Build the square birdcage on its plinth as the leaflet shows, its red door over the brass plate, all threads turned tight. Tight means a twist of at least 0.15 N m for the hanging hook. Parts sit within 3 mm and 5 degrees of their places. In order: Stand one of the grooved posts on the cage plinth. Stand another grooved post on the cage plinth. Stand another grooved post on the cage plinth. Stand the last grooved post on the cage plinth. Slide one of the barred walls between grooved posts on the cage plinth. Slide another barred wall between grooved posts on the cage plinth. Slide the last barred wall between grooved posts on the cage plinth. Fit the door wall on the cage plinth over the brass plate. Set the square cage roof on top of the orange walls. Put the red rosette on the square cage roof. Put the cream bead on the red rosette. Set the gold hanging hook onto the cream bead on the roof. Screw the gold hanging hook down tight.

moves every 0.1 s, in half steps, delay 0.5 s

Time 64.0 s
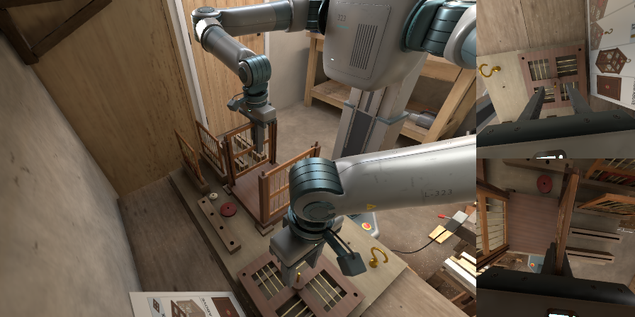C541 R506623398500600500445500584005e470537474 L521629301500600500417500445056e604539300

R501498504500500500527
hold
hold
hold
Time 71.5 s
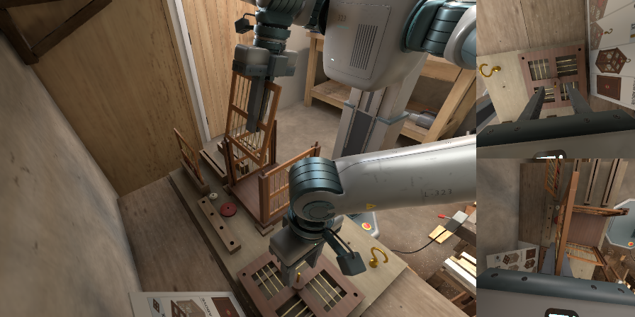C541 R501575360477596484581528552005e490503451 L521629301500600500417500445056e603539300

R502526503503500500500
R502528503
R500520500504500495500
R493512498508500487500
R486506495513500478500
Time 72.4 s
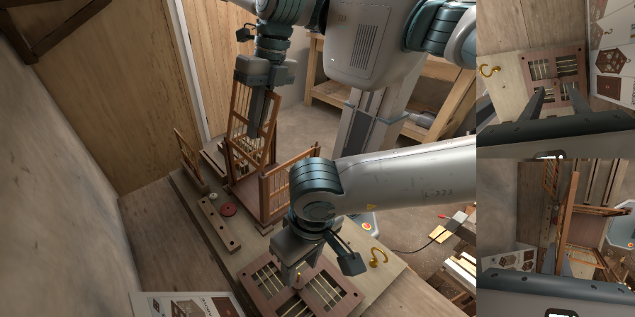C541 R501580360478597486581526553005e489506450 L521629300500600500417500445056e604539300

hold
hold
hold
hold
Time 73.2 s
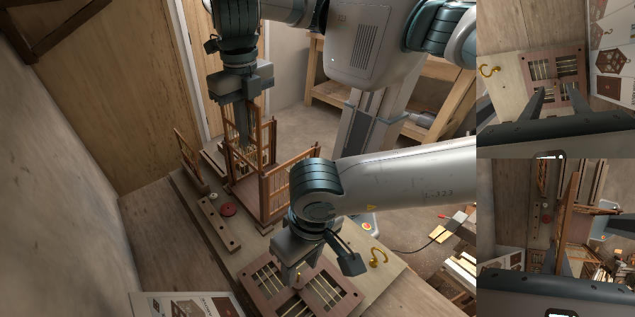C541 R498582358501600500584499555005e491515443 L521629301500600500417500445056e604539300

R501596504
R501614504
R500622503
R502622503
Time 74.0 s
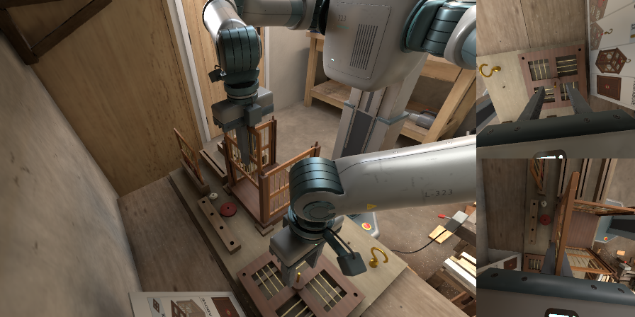C541 R497600357500600500584499554005e489523442 L521629301500600500417500445056e604539300

R502542503
R501522504
hold
hold
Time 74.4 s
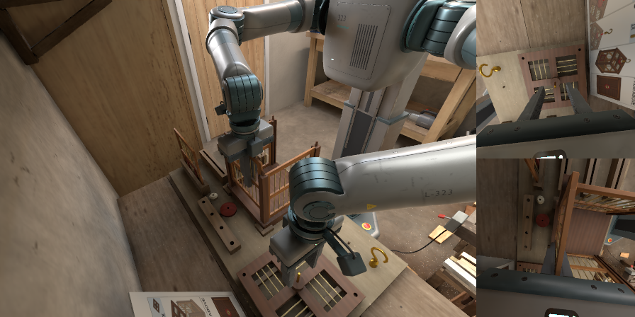C541 R497622357500600501584499555005e489537441 L521629301500600500417500445056e604539300

hold
R500498503500500500527
hold
hold
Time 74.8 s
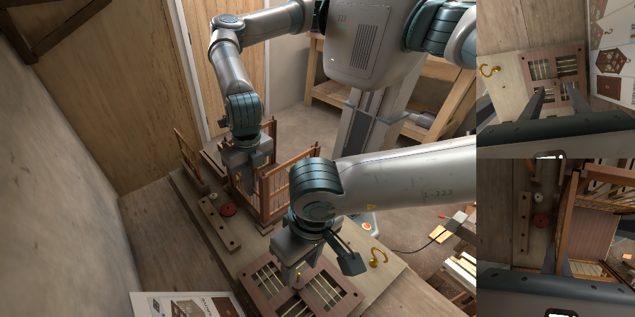C541 R497627357500600500584500555005e489540440 L521629301500600500417500445056e604539300

R502498503
hold
hold
hold
R500476503
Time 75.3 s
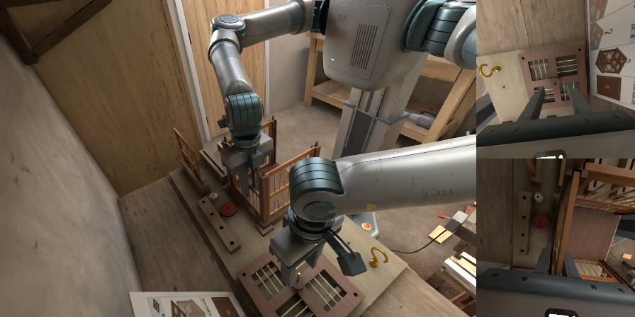C541 R497628357500600500584500555032e489540440 L521629301500600500417500445056e604539300

R500448503
R500402503
R501370504
R500358507
R492366513
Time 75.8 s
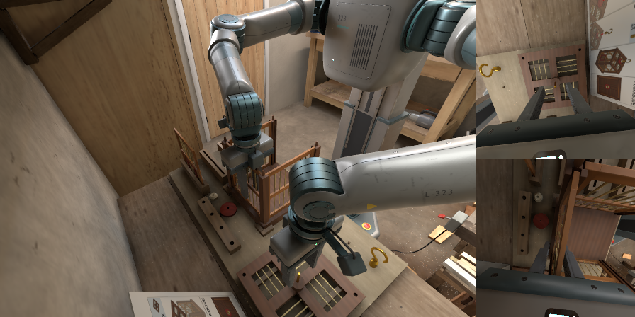C541 R497628357500600500584500555032e489540440 L521629301500600500417500445056e604539300

R467390530500498500500
R436418548
R397452566
R371480578
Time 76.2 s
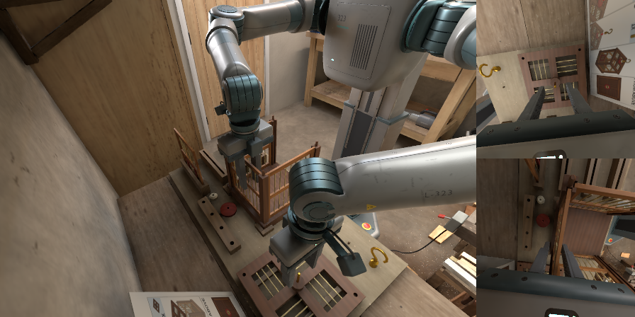C541 R497612357500600500584500555032e488529442 L521629301500600500417500445056e604539300

R359502589
R361514598
R370524606
R379528609
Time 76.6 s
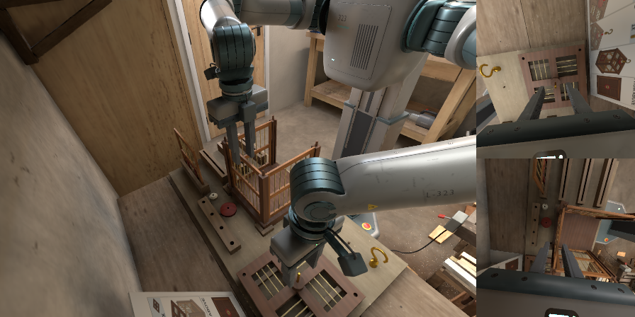C541 R493595361500600500583500555032e486521447 L521629300500600500417500445056e604539300

R399528599
R419524582
R450522553e488510534
R475522529e494512512
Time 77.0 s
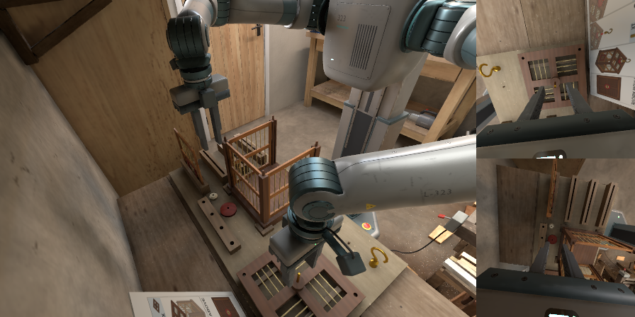C541 R467594376500600500583500555032e476523464 L521629301500600500417500445056e604539300

R492516513
R499508506
hold
hold
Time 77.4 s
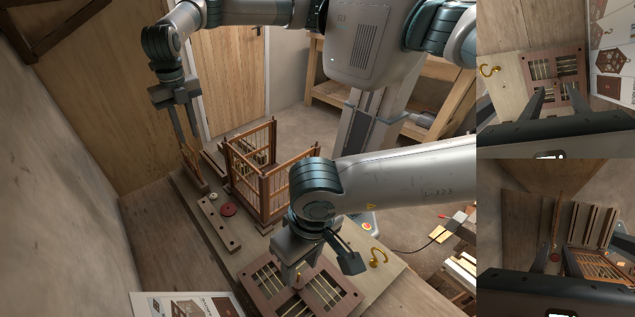C541 R450599392500600500583500555032e470526476 L521629301500600499417500445056e604539300

hold
R502520503
R502548503500502500500
R502590503
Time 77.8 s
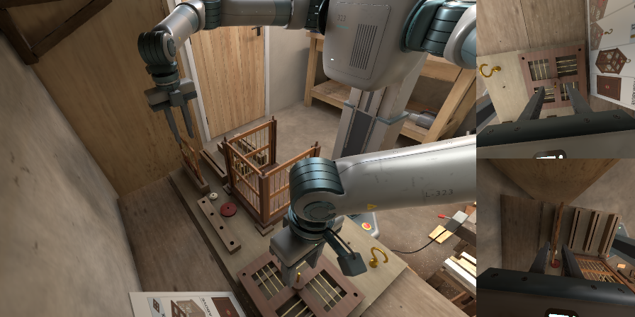C541 R448602394500600500583500555032e470527477 L521629300500600500417500445056e604539300

R500616503
R500632503
R501626504
R502600503
R502568503
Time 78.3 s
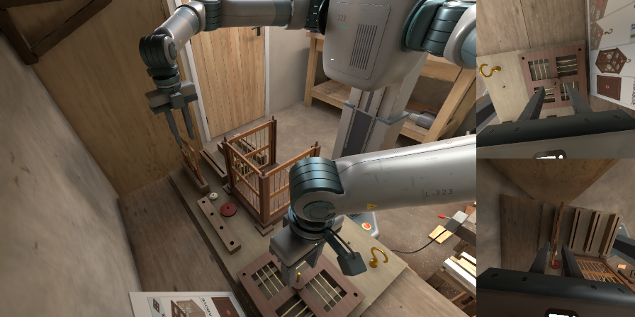C541 R448605394500600500583500555032e470529477 L521629301500600500417500445056e604539300

R502534503
R502514503498500501468
hold
hold
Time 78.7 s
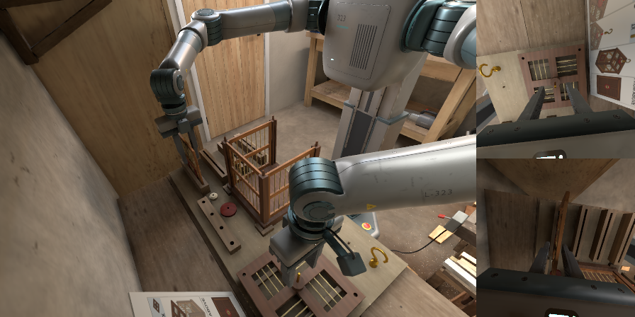C541 R448628394501600501584499555032e470543475 L521629301500600500417500445056e604539300

hold
hold
hold
R500480503
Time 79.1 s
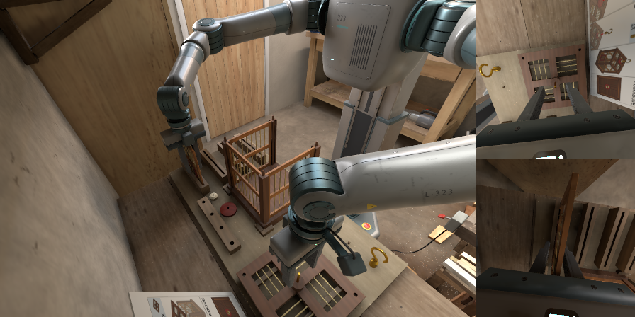C541 R448634394500600500584500555006e470546475 L521629301500600500417500445056e604539300

R501460504
R501434502
R506416501
R522400489499498506500e504438492
R542388476497496512500
R564382462496494521500
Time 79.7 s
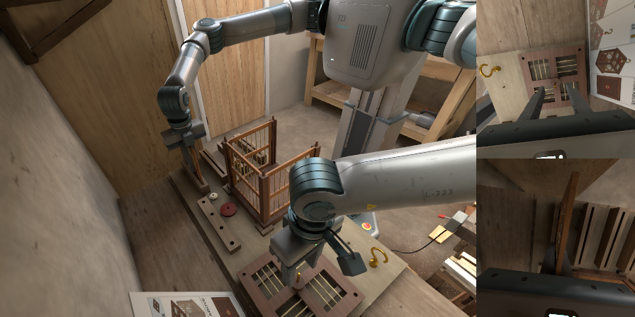C541 R448634394500600500584500555006e470546475 L521629301500600500417500445056e604539300

R582378456492492523500
R591378454489490526500
R596378455488490524500
R597380456488490524500
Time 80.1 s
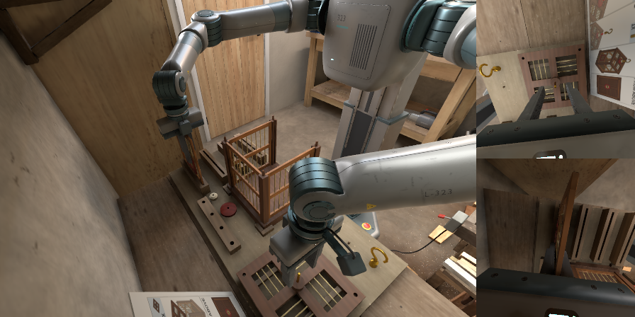C541 R449622394499600499584501555006e469538476 L521629301500600500417500445056e604539300

R600380460488490521500
R608386464491492514500
R617394469494494509500e545422461
R631416484499498498500e546436455
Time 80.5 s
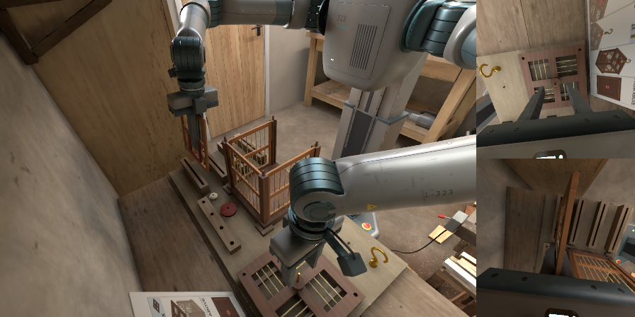C541 R463599385484599494580516558006e473519474 L521629300500600500417500445056e604539300

R646440497506502488500e543452455
R661468514510508477500e537476452
R665488523513512470500e531490451
R663502527514512469500
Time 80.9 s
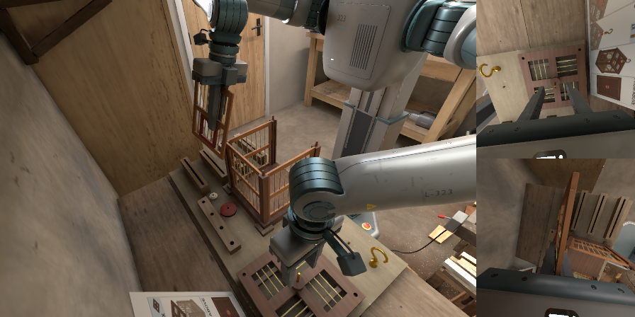C541 R480579378473595487574529561006e479505469 L521629301500600500417500445056e604539300

R655510529514512469500
R629512525511510472500
R600514520508508477500
R561518514
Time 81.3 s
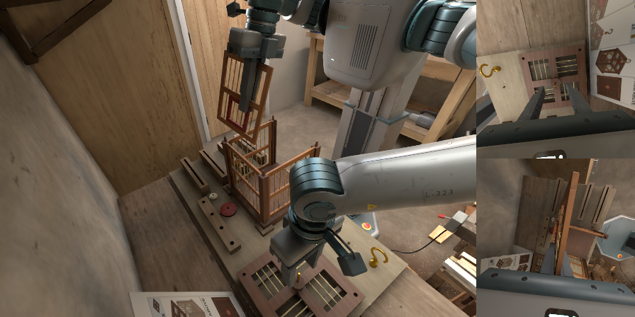C541 R505570377479597490577523560006e486498461 L521629301500600500417500445056e604539300

R532522509
R512516506502500496500
hold
hold
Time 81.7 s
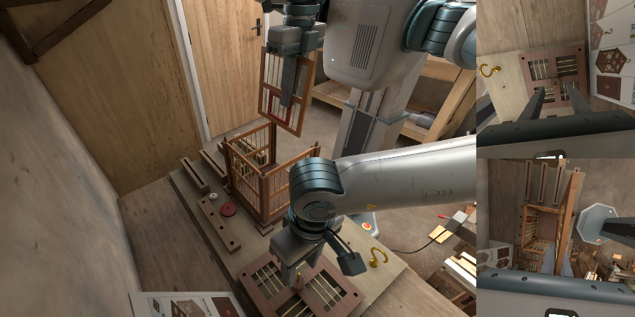C541 R529571381495600498583505556006e489499455 L521629301500600500417500445056e603539300

hold
R501510504
R500522507
R500528507500502500500
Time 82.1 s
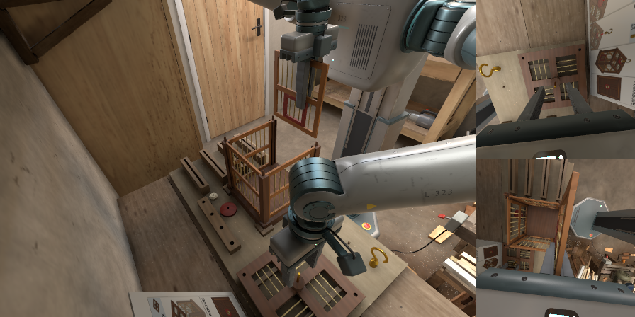C541 R535575382500600500584500555006e489501454 L521629301500600500417500445056e603539300

R501528504
R500522503
R501516502
R502508503
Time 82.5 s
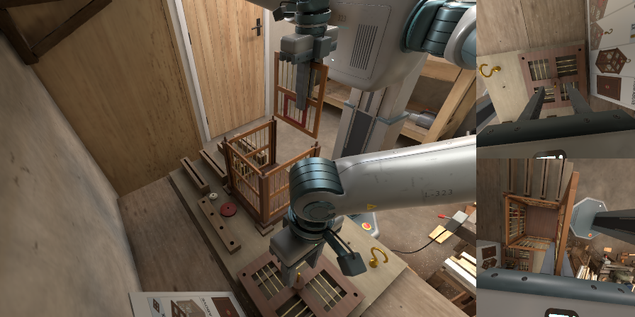C541 R535575382500600500583500555006e489501453 L521629301500600500417500445056e604539300

hold
R501500504
hold
hold
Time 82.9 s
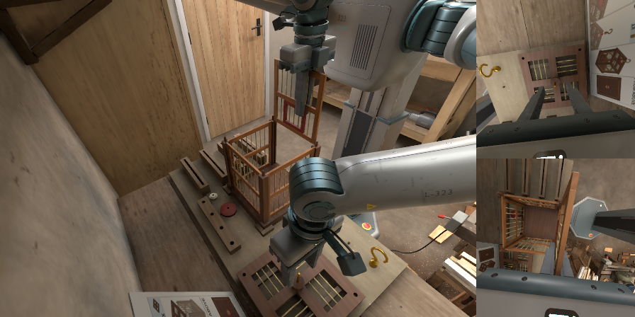C541 R535581382500600500584500554006e488505453 L521629301500600500417500445056e603539300

hold
R502514503
R502534503
R502570503
R500598503e491556482
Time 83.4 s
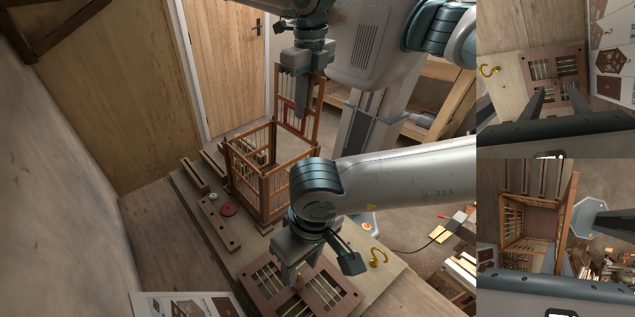C541 R535581382500600500584500554006e488505453 L521629301500600500417500445056e604539300

R500616503e492564479
R500624503498500501500
R501624504
R502622503
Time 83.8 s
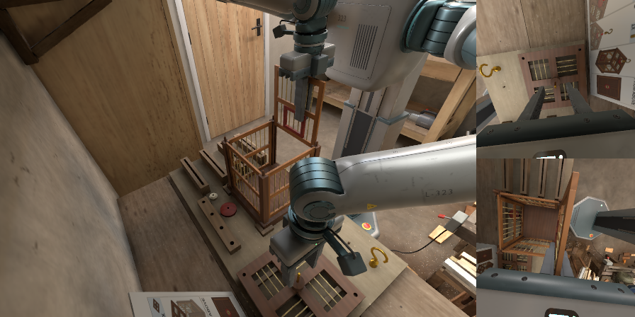C541 R535587382500600500584500554006e487508452 L521629301500600500417500445056e603539300

R502608503
R502592503
R501566504
R501544504
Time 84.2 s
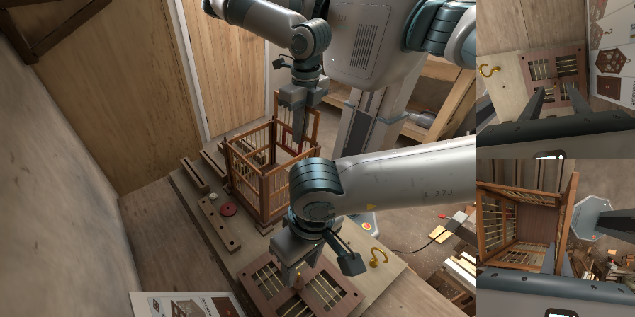C541 R535607382500600500584500554006e486519448 L521629301500600500417500445056e603539300

R500522503
hold
hold
hold
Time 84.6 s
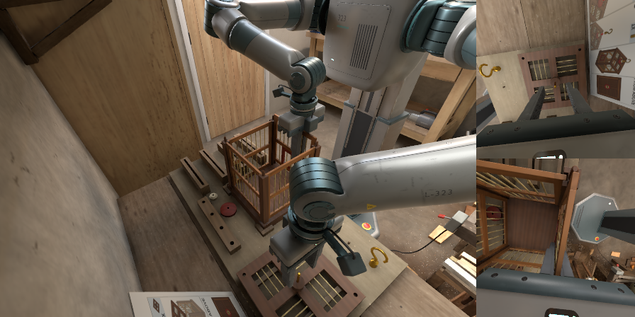C541 R535623382500600500584500554006e485528446 L521629301500600500417500445056e603539300

R501498504500500500526
hold
hold
R501498502
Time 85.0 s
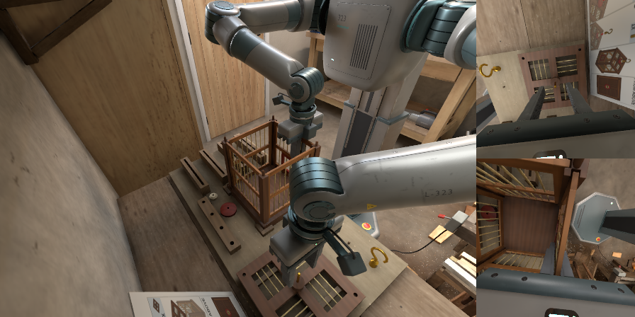C541 R535628382500600500584500554006e485532446 L521629301500600500417500445056e604539300

hold
hold
hold
R501478504 L502520503
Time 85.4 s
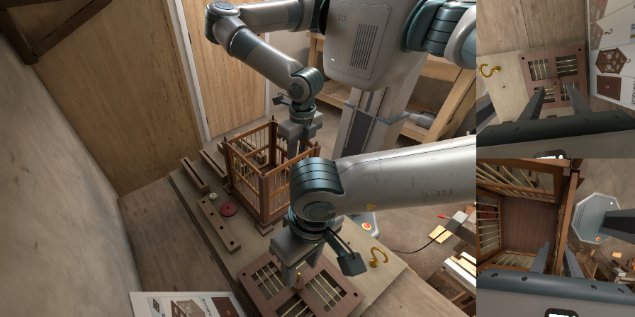C541 R535628382500600500584500554032e485532446 L521629301500600500417500445056e603539300

R501452504 L502544503501502502500
R500410503 L502568503
R500380503 L501576504
R501362504e504412522 L501566504500500500500
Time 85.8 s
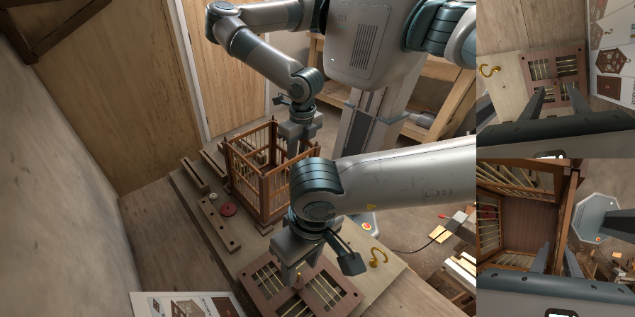C541 R535628382500600500584500554032e485532445 L521629301500600500417500445056e603539300

R497362512 L501548504
R482380536500498500500 L501524502
R463404563 L502510503500500500460
R440434596 L501500504500500500460
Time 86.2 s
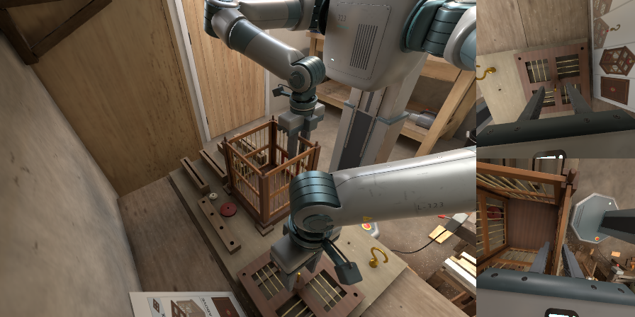C541 R535616382500600500584500554032e485525447 L521639301500600500416500445056e603544300

R422458619 L498496504500500500460
R414480635 L500496503500500500469
R412494639e448504650
R414506638e454512655
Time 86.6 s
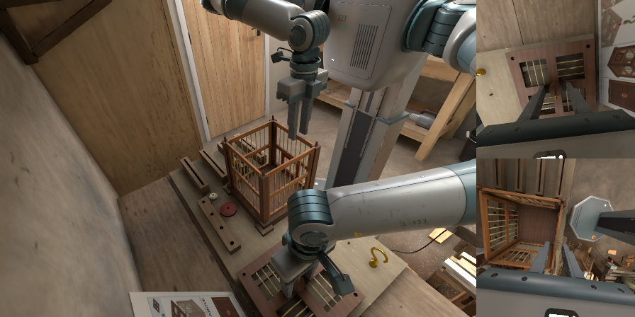C541 R532595387500600499584501555032e484511455 L521646301500600500416500445056e601548301

R414514638e464520658
R415520640e472530662
R414522638e481536664
R414524638e493540666
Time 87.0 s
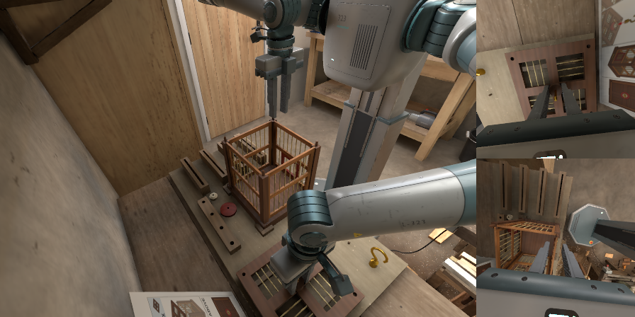C541 R518590407500600499583501555032e474509479 L521646301500600501416500445031e601548301

R415524637e505540662
R424524625e513540646
R435520609e519534621
R452514579
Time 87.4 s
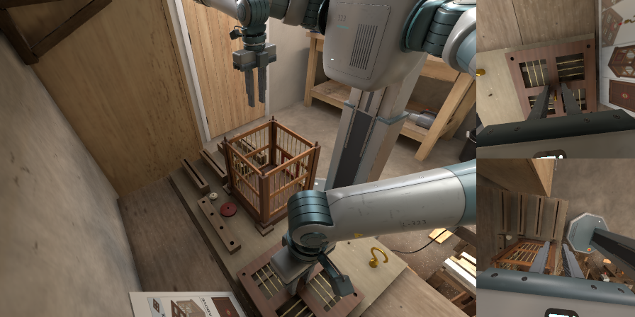C541 R505592427500600499583501555032e469511500 L521646301500600501416500445031e601548301

R467508553
R483504528
hold
hold
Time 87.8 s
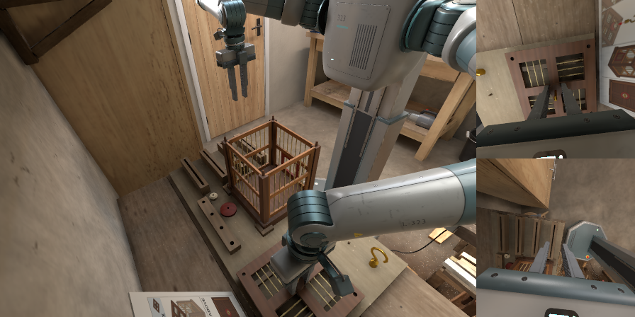C541 R490597451500600499583500555032e470519534 L521645301500600501416500445031e601548301

hold
hold
R502498503
hold
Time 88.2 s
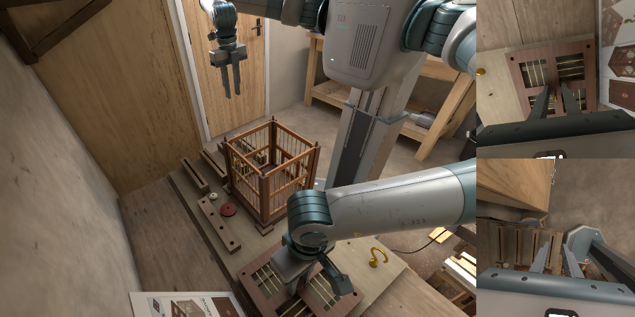C541 R485598458500600499583500555032e472522542 L521646301500600501416500445031e601548301

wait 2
L503476500
L502454503e502474499
L505414506e509458496
L509382516e516446495
L513356528501498502500e528436494
L517344540502498503500e536432495
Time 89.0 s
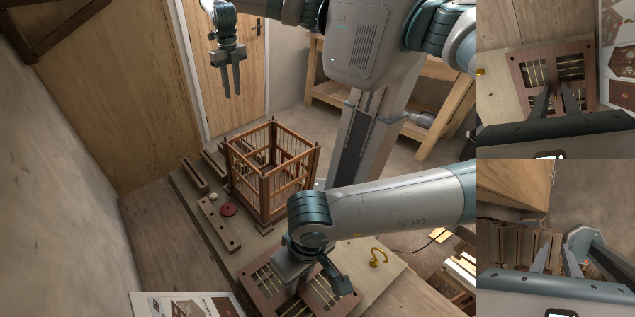C541 R485598458500600500583500555032e472521542 L521646301500600501416500445031e601548301

L522342549505498504500e538434497
L522344556505498504500e533436500
L521348567505498504500
L516358581504498502500
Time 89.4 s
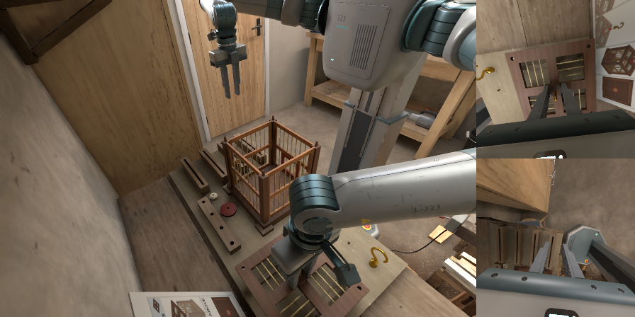C541 R485598458500600500583500555032e472521542 L522634301500600500416500445031e604542300

L506378604
L493402626e460446517
L478436647e431452525
L468464657499502498500e409458532
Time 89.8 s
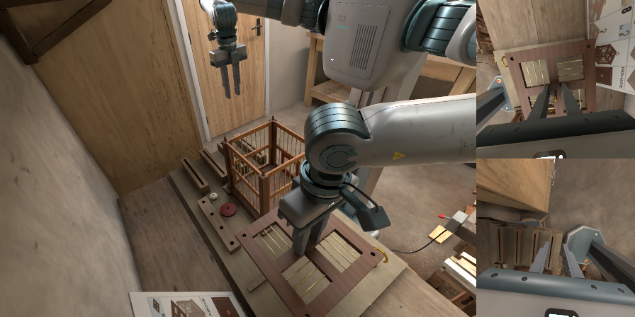C541 R485598458500600500583500555032e472522542 L525605310497600502417499444031e612528299

L462488662498502497500e392466539
L459498659498502497500e383470548
L460502656498502497500e379474556
L463504646498502497500e385478560
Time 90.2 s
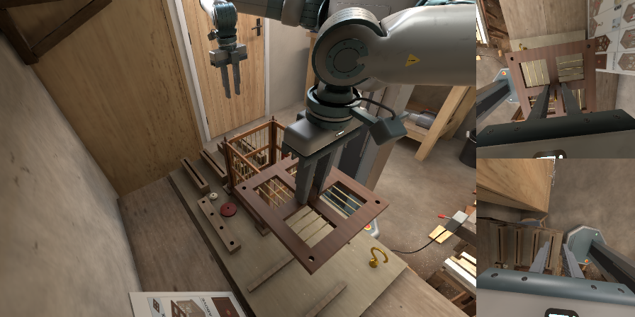C541 R485598458500600500583500555032e472521542 L525586327496600503418498443031e608519301

L470504623e399484556
L477508595499502498500e422490546
L488512557
L496518528
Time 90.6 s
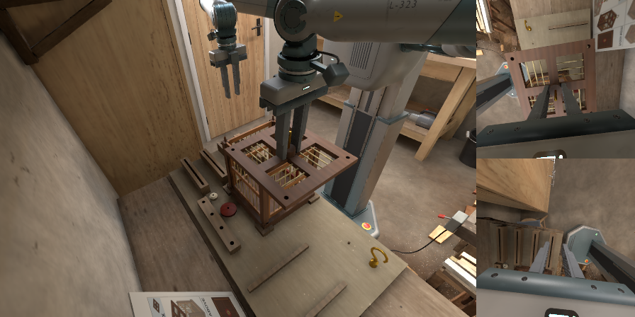C541 R485598458500600500583500555032e472522542 L519584354498600502417499444031e590513309

L500514507
hold
L503500500
hold
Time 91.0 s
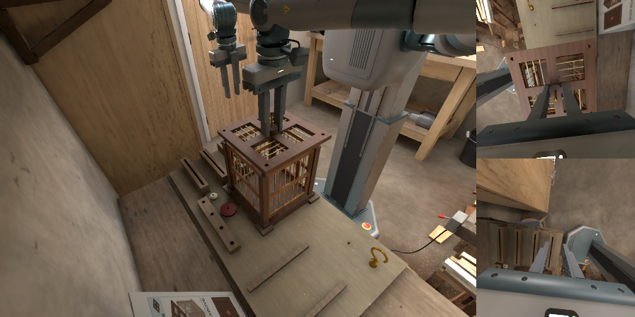C541 R485598459500600500583500555032e472521542 L513585374499600500417499445031e575510317

hold
hold
hold
L503498498
